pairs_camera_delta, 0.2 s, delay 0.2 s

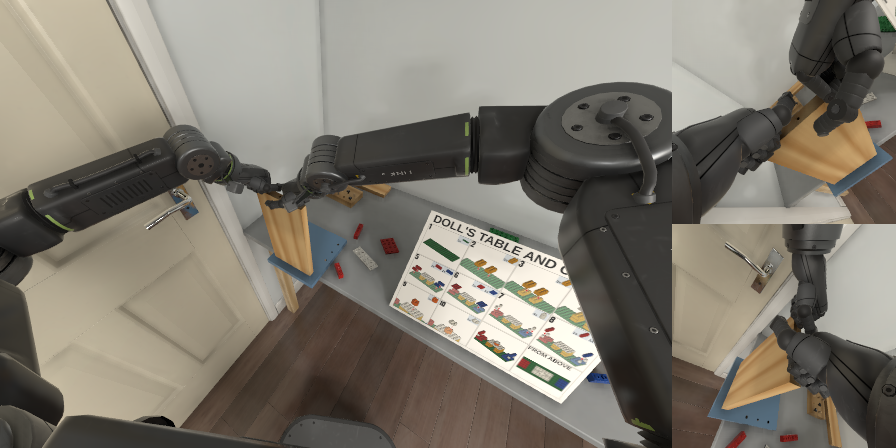R -86 -22 554, -1 67 74, -67 -55 49, 0, tips 62 72 58, 18 35 53, 5 33 54, -8 32 50, -17 32 45. L -176 -57 585, 1 67 74, -55 63 -56, 0, tips 62 -73 58, 17 -36 53, 4 -35 54, -8 -31 49, -18 -32 46. Base. Camera 1438, 0 -68 -73

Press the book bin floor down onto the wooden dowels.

R: position x=+0 y=+11 z=+12 rotation rx=-1.0 ry=+0.3 rz=-0.2 thumb thumb_x=+0 thumb_y=+0 thumb_z=+0 index index_x=+0 index_y=+0 index_z=+0 middle middle_x=-3 middle_y=+2 middle_z=-1 ring ring_x=+0 ring_y=+0 ring_z=+0 little little_x=+0 little_y=+0 little_z=+0 | L: position x=-1 y=+12 z=+13 rotation rx=-1.2 ry=-0.2 rz=+0.4 thumb thumb_x=-1 thumb_y=+0 thumb_z=+0 index index_x=+0 index_y=+0 index_z=+0 middle middle_x=+0 middle_y=+1 middle_z=+2 ring ring_x=+0 ring_y=+1 ring_z=+1 little little_x=+0 little_y=+0 little_z=+0 | base forward=+0 left=+0 turn_left=+0.0
